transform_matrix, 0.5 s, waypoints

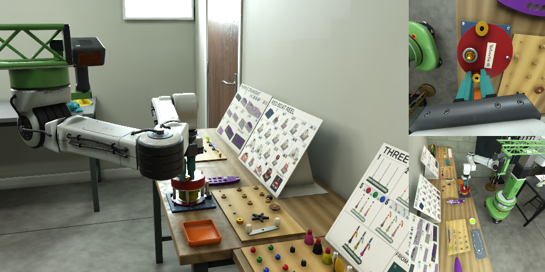R 719 17 111, 0 0 -100, 99 14 0, 18. Base. Camera 372 -1070 564, 34 90 -27, 94 -35 -1
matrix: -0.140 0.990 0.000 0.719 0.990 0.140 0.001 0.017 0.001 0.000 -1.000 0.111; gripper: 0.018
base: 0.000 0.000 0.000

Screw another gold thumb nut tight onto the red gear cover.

matrix: -0.480 0.877 0.001 0.719 0.877 0.480 0.002 0.017 0.001 0.002 -1.000 0.112; gripper: 0.029
